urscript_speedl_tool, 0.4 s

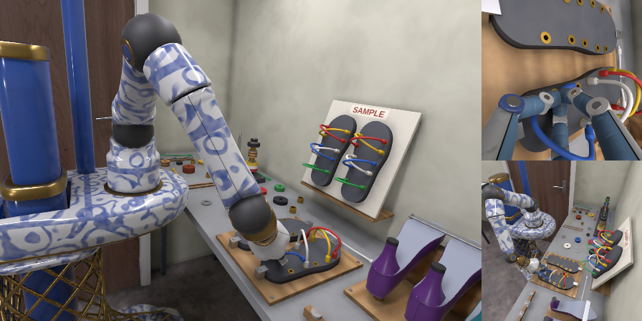R 128 400 563, 36 72 59, 93 -35 -15, 0, tips 0 -8 143, 5 -1 147, -4 0 147. Base. Camera 451, 3 29 96, 100 -9 0

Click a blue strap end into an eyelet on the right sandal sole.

speedl(in_tool([0.034, 0.020, -0.041, 0.00, 0.00, 0.00]), a=5)
rq_move(161)
set_thumb([0.000, 0.000, 0.000])
set_index([0.000, 0.000, 0.000])
set_middle([0.000, 0.000, 0.000])
set_base([0.000, 0.000, 0.000])
